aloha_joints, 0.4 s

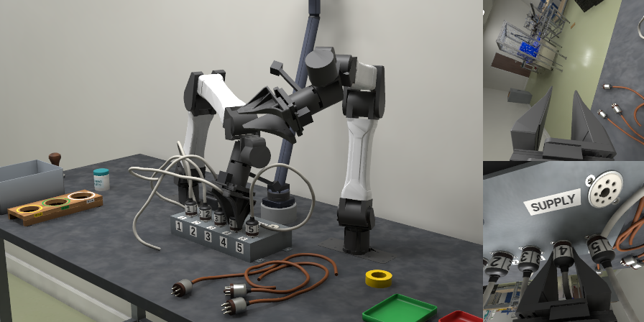R joints 67 27 83 64 113 69, 243 61 71, 40 -4 -92, 6 100 -2, 31. L joints -18 -12 88 49 42 85, 407 248 387, 75 -54 -39, -51 -10 -85, 39. Camera 1538 1267 692, -71 -65 -25, -67 74 -2
[-0.309, -0.206, 1.537, 0.854, 0.739, 1.482, 0.51, 1.170, 0.463, 1.440, 1.114, 1.965, 1.204, 0.41]

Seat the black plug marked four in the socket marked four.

[-0.309, -0.206, 1.537, 0.854, 0.739, 1.482, 0.51, 1.170, 0.463, 1.440, 1.122, 1.966, 1.210, 0.61]
